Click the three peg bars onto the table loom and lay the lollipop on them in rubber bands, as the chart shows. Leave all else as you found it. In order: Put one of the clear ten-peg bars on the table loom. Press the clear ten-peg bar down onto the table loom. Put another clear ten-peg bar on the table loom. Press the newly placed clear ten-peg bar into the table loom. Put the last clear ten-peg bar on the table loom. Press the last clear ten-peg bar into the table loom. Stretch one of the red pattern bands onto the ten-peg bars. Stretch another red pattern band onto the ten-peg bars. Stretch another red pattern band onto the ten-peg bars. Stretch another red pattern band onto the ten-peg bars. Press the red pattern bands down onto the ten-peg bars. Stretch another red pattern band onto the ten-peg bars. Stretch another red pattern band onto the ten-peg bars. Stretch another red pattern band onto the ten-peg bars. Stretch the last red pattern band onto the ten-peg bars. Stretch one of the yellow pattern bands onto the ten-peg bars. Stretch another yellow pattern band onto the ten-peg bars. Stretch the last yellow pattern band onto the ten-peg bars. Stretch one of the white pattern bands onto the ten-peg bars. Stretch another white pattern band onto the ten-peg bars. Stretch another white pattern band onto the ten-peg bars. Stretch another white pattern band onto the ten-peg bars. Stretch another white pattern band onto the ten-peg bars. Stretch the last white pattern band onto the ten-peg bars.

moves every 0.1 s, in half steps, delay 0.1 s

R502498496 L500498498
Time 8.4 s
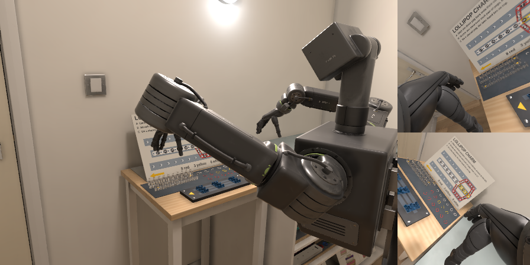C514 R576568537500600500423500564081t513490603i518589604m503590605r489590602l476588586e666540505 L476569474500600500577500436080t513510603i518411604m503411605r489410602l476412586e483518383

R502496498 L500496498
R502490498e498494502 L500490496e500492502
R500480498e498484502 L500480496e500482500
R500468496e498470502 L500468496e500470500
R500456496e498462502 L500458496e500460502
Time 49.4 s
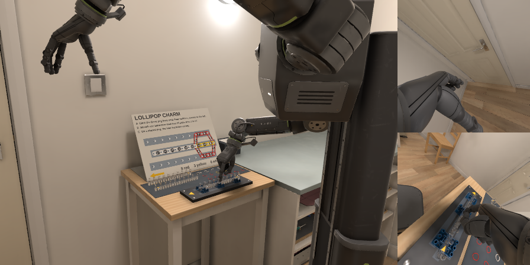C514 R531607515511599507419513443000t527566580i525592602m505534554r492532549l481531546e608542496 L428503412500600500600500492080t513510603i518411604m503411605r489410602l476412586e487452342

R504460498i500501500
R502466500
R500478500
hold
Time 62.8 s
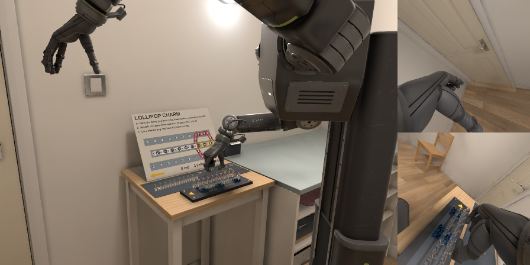C514 R516600507503600497417500444022t514515591i513564592m505537562r492535554l482533549e603542505 L429503412500600500600500492080t513510603i518411604m503411605r489410602l476412586e487451342

R502494498
Rr500500501
hold
Rr500500501
hold
Rt503502501i500502501m500500501
Rt521513503i500515505m499499513r500499506l500500501
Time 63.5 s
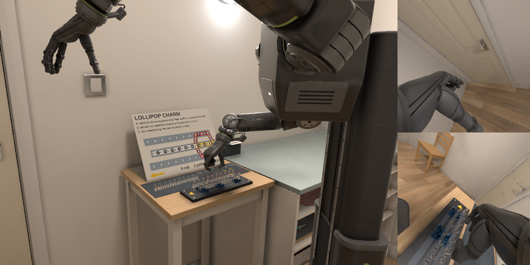C514 R516600507503600496417500444022t514515591i513564592m505537562r492534555l482533550e603541506 L429503412500600500600500492080t513510603i518411604m503411605r489410602l476412586e487451342

Rt538530497i502535503m498524538r499506527l500500514
Rt540546485i504549492m498568538r495539545l494518534
Rt522554473i506539488m499586514r494577529l484554531
Rt499548472i507521488m500569491r495579504l482565511
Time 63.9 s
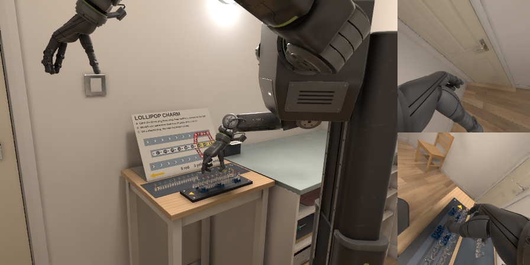C514 R516600507503600496417500444029t555548586i515605593m503574606r490550594l481538574e603541506 L429503412500600500600500492080t513510603i518411604m503411605r489410602l476412586e487451342

Ri506508493r497551485l488552492
Rt490513492i504502498m500508494l496522489
Rt496498505i502495505m500480511r500496503l500505496
Rt494490512i502488511m501433510r502455515l503482510
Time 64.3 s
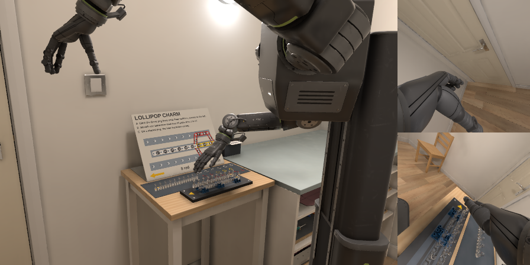C514 R516600507503600496417500444023t550586563i522619583m503624591r486616587l465599576e603541506 L429503412500600500600500492080t513510603i518411604m503411605r489410602l476412586e487451342

Rt487485515i502478516m501412477r505420493l511446505
Rt480484511m501432454r506425460l515434478
Rt483489506r504457451l512452460
Rt490494502i500493503l506482464
